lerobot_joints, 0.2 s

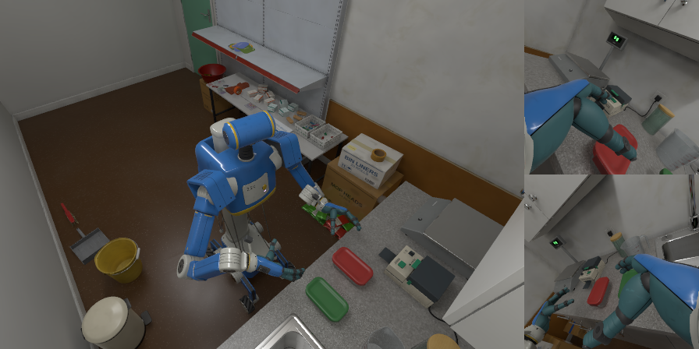R joints 30 49 10 117 90 -74 71, 527 -171 1163, -7 94 -33, 99 2 -14, 96, tips 15 -26 115, 21 118 116, 4 120 117. L joints 26 22 -24 137 -20 -90 118, 572 126 1087, 85 -46 -26, -48 -88 -2, 96, tips 15 12 123, 21 -106 124, 4 -106 125. Torso joints 562. Base. Camera 830 -550 2082, -53 44 -72, 64 77 0
{"right_j1.pos": 30.4, "right_j2.pos": 48.7, "right_j3.pos": 10.2, "right_j4.pos": 116.7, "right_j5.pos": 89.9, "right_j6.pos": -73.9, "right_j7.pos": 71.1, "right_grip.pos": 100, "right_thumb_x.pos": 15.4, "right_thumb_y.pos": -25.7, "right_thumb_z.pos": 115.0, "right_index_x.pos": 21.1, "right_index_y.pos": 118.4, "right_index_z.pos": 116.0, "right_middle_x.pos": 3.9, "right_middle_y.pos": 119.5, "right_middle_z.pos": 117.0, "left_j1.pos": 26.4, "left_j2.pos": 22.0, "left_j3.pos": -23.7, "left_j4.pos": 137.2, "left_j5.pos": -20.4, "left_j6.pos": -90.4, "left_j7.pos": 118.3, "left_grip.pos": 100, "left_thumb_x.pos": 15.1, "left_thumb_y.pos": 12.0, "left_thumb_z.pos": 123.1, "left_index_x.pos": 21.2, "left_index_y.pos": -105.7, "left_index_z.pos": 124.2, "left_middle_x.pos": 4.1, "left_middle_y.pos": -106.2, "left_middle_z.pos": 125.3, "t1.pos": 561.5, "forward.pos": 0.0, "left.pos": 0.0, "turn_left.pos": 0.0}

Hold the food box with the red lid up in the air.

{"right_j1.pos": 41.0, "right_j2.pos": 48.2, "right_j3.pos": -1.1, "right_j4.pos": 112.1, "right_j5.pos": 85.8, "right_j6.pos": -75.4, "right_j7.pos": 64.6, "right_grip.pos": 100, "right_thumb_x.pos": 15.4, "right_thumb_y.pos": -25.8, "right_thumb_z.pos": 114.9, "right_index_x.pos": 21.1, "right_index_y.pos": 118.2, "right_index_z.pos": 115.9, "right_middle_x.pos": 3.9, "right_middle_y.pos": 119.6, "right_middle_z.pos": 116.9, "left_j1.pos": 26.3, "left_j2.pos": 16.2, "left_j3.pos": -32.7, "left_j4.pos": 134.0, "left_j5.pos": -38.9, "left_j6.pos": -96.5, "left_j7.pos": 124.1, "left_grip.pos": 100, "left_thumb_x.pos": 15.1, "left_thumb_y.pos": 11.9, "left_thumb_z.pos": 123.1, "left_index_x.pos": 21.2, "left_index_y.pos": -105.6, "left_index_z.pos": 124.3, "left_middle_x.pos": 4.1, "left_middle_y.pos": -106.1, "left_middle_z.pos": 125.3, "t1.pos": 561.6, "forward.pos": 0.0, "left.pos": -0.1, "turn_left.pos": 0.0}
